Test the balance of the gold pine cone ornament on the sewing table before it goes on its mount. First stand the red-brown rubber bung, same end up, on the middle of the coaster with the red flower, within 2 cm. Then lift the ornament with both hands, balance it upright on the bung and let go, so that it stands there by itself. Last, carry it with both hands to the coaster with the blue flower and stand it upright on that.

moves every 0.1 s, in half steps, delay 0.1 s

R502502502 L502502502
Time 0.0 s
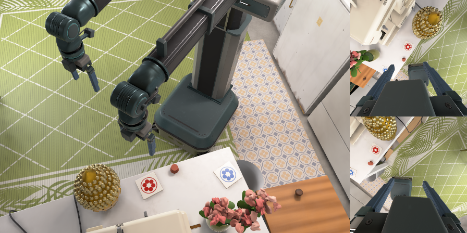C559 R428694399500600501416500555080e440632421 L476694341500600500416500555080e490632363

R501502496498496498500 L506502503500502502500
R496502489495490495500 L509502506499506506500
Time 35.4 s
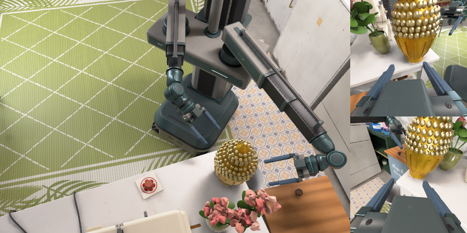C559 R544768386566547441434500425080e504739448 L595768345412547496495500600080e638739370

hold
hold
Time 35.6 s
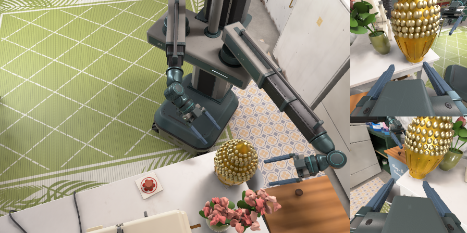C559 R544768386566547441434500425080e504739448 L595768345412547496495500600080e638739370

done
